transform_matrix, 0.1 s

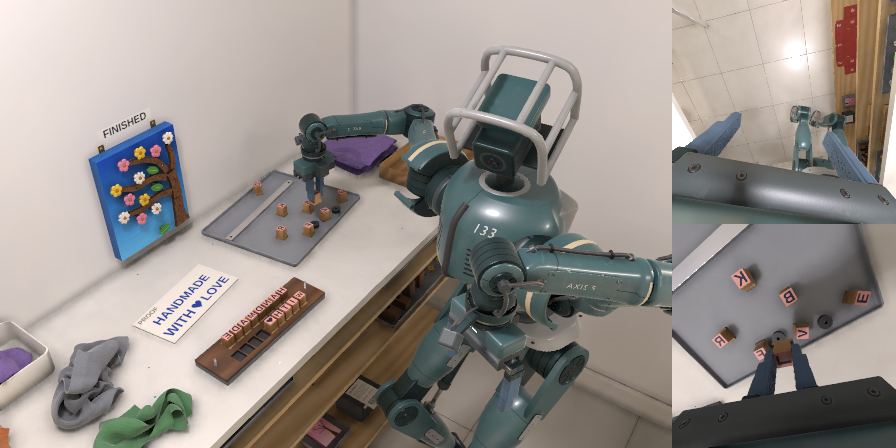R 184 -560 907, 0 -1 -100, -97 -24 0, 21. L 369 348 1164, 0 0 -100, 0 -100 0, 110. Base. Camera 866 832 1927, -38 -71 -59, -88 48 -1
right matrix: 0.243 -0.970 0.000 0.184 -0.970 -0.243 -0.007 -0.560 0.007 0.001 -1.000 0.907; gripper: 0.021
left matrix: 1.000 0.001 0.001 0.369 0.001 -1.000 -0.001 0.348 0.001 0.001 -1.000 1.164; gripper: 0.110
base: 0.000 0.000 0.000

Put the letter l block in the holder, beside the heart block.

right matrix: 0.476 -0.879 0.005 0.227 -0.879 -0.476 0.002 -0.513 0.001 -0.006 -1.000 0.908; gripper: 0.013
